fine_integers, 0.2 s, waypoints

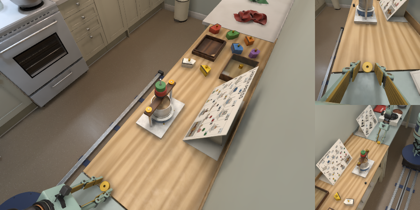R 727 237 836, 37 44 -82, 76 -65 0, 58. Base. Camera 1001 149 1626, -5 56 -83, 100 5 -3
72729,23683,83639,-25150,-11620,-7970,5835,0,0,0

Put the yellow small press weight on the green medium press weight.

72749,23652,83319,-25173,-11617,-7999,5834,4,4,1
